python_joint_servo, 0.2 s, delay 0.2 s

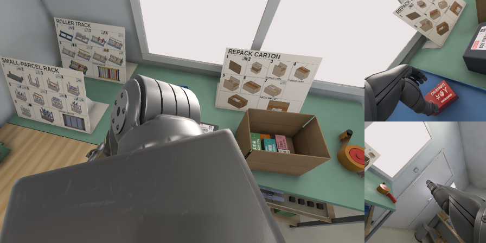R joints -6 77 -22 104 30 13 37, 504 -340 1100, 56 31 -77, 67 37 64, 25, tips 47 87 63, 22 121 82, 4 129 85, -15 122 82, -34 104 71. L joints -34 8 60 99 -134 53 158, 154 574 908, 0 0 -100, -79 -61 0, 57, tips 12 -4 105, 18 -74 105, 4 -74 105, -11 -74 102, -23 -76 91. Torso joints 918. Base. Head 75 57. Camera 69 67 1575, 14 53 -83, 97 -26 0
right.servo_j([-0.100, 1.349, -0.391, 1.818, 0.521, 0.228, 0.648])
right.gripper.move(0.025)
right.move_thumb(0.047, 0.087, 0.063)
right.move_index(0.022, 0.121, 0.082)
right.move_middle(0.004, 0.129, 0.085)
right.move_ring(-0.015, 0.122, 0.082)
right.move_little(-0.034, 0.104, 0.071)
left.servo_j([-0.589, 0.144, 1.039, 1.737, -2.343, 0.920, 2.761])
left.gripper.move(0.057)
left.move_thumb(0.012, -0.004, 0.105)
left.move_index(0.018, -0.074, 0.105)
left.move_middle(0.004, -0.074, 0.105)
left.move_ring(-0.011, -0.074, 0.102)
left.move_little(-0.023, -0.076, 0.091)
torso.move(0.918)
base.move(0.000, 0.000, 0.000)
head.move(1.307, 0.988)

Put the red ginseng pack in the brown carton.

right.move_index(0.022, 0.120, 0.082)
right.move_ring(-0.015, 0.121, 0.082)
left.servo_j([-0.563, 0.145, 1.024, 1.629, -2.325, 0.845, 2.694])
left.gripper.move(0.064)
left.move_thumb(0.012, -0.001, 0.105)
left.move_index(0.018, -0.077, 0.105)
left.move_middle(0.003, -0.078, 0.106)
left.move_ring(-0.011, -0.078, 0.102)
left.move_little(-0.023, -0.079, 0.090)
